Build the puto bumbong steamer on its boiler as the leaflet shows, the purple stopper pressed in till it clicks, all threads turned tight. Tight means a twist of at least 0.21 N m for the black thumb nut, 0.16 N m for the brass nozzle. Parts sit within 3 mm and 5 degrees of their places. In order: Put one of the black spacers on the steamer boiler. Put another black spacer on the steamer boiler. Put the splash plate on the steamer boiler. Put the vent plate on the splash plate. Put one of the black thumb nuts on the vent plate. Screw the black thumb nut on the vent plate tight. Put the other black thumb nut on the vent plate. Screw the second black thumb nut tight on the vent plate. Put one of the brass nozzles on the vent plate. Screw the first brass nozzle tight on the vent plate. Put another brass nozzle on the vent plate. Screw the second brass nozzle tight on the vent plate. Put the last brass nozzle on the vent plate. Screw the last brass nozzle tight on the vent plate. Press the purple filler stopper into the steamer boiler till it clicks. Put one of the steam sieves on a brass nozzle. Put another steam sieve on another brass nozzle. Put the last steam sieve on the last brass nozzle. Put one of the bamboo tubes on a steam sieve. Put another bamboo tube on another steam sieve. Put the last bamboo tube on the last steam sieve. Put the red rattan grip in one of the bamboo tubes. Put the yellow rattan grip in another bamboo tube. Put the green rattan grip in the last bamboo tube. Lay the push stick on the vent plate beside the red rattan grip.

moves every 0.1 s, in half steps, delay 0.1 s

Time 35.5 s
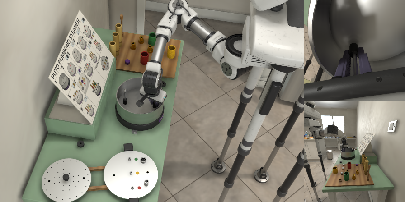C551 R522855534513596524412500548018e544773602

hold
hold
hold
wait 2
R500482500
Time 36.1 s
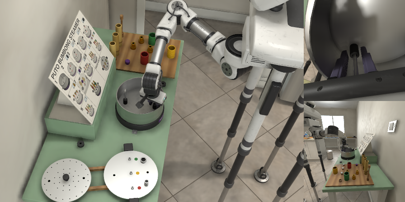C551 R522856534513596524412500548029e543773602

R500460500
R500440500
R501428502
R501424502e517462503
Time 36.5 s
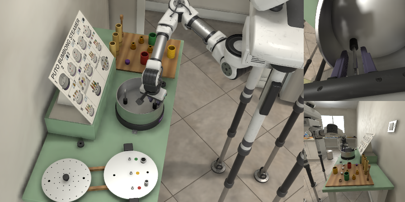C551 R522846534513596524412500548029e546766602

R500426500e514468502
R498438501
R498452501
R500474500
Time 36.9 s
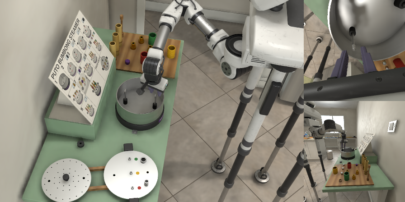C551 R522832534513596524412500548029e549760603

hold
hold
hold
B500502500
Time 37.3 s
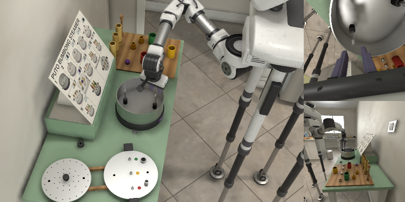C551 R522829534513596524412500548029e549760603

B501507500
B502515500
B504524500
B505531500
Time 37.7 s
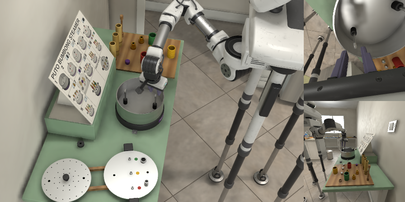C551 R520829528513596524412500548029e547760597

B505535500
B506537501
B506538501
B506537500
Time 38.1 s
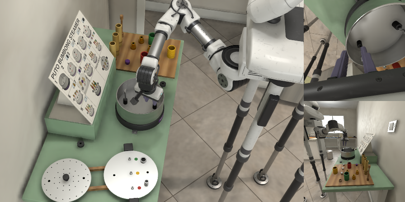C551 R515829513513596524412500547029e542760582

B505535500
B505530500
B504524500
B503516500
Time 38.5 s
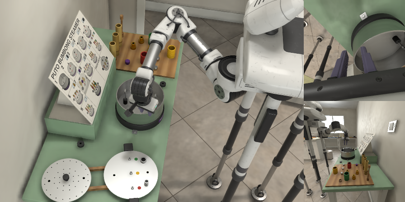C551 R511829500513596524412500548029e538760569

B501508500
hold
hold
hold
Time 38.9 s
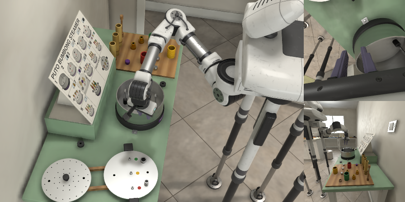C551 R510829498513596524412500548029e537760567

hold
R499500503500500500516
R497496517496496502500
R496490533492492502500
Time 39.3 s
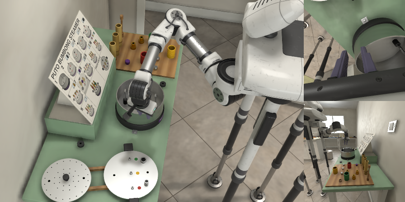C551 R510829500512597523411500546029e539760568

R493484554488486503500
R490478571487482504500
R487474584482480504500
R485474589482478504500
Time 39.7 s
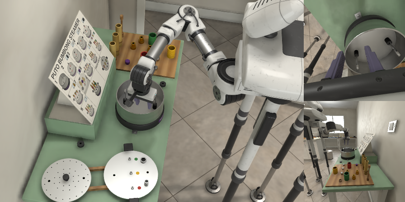C551 R508825514507599514406502535045e556763580

R487476588483478506500
R488478581486480507500
R488486568488484508500
R492496553492488506500
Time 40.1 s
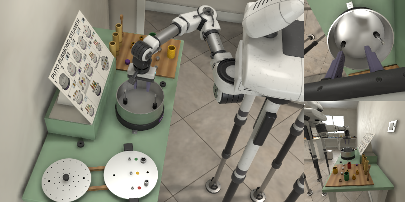C551 R505820532501600503402500521045e575770587

R495510531495492503500
R498518514
R500514504500498500500
hold
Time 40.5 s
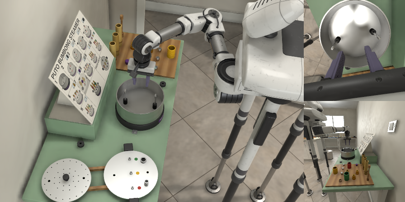C551 R505823536500600500401500517045e579773588

R500502500
hold
hold
hold
R487504482
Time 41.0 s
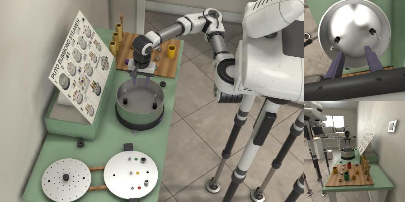C551 R505823536500600500401499517045e579773588

R470508461500498500500
R453512440500494500500
R443516428500494500500
R439518420500494500500
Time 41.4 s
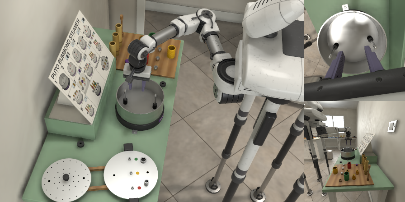C551 R497825527500600500401500514045e564773584

R438518419498492501500
R438518419498492501500e405514455
R438518419500494500500
R438518419501494502500
